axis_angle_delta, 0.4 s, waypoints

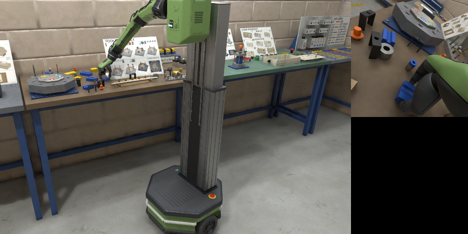R 216 -655 883, -1 2 -100, 97 -23 -1, 20, tips 15 22 124, 14 70 125, 6 43 70, -10 41 62. Base. Camera 1055 1172 1472, -58 -71 -41, -78 62 3

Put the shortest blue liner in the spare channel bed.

position: 0.0 0.0 4.0; rotation: 0.90 0.21 0.39 10.0; gripper: 0.5; thumb: 0.3 3.2 -1.0; index: 0.6 -3.0 -1.1; middle: 0.0 0.0 -0.5; ring: 0.0 0.1 -0.5
